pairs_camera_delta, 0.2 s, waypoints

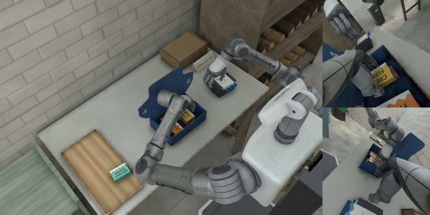R 287 -132 1595, 5 59 81, -84 46 -29, 60, tips 12 13 134, 24 89 135, 6 89 135, -12 90 131. L 129 31 1609, 5 59 81, -76 54 -35, 64, tips 12 -9 134, 25 -90 136, 7 -90 135, -11 -91 131. Base. Camera 2173, -4 -59 -81

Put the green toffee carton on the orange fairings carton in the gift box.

R: position x=+0 y=+0 z=+0 rotation rx=+0.0 ry=+0.0 rz=+0.0 thumb thumb_x=+0 thumb_y=+0 thumb_z=+1 index index_x=+0 index_y=-1 index_z=+1 middle middle_x=+0 middle_y=+0 middle_z=+0 ring ring_x=+0 ring_y=+0 ring_z=+0 | L: position x=+0 y=+0 z=+0 grip=-1 thumb thumb_x=+0 thumb_y=-2 thumb_z=+0 index index_x=-1 index_y=+0 index_z=+0 middle middle_x=+0 middle_y=-1 middle_z=+0 ring ring_x=+0 ring_y=-1 ring_z=+0 | base forward=+0 left=+0 turn_left=+0.0
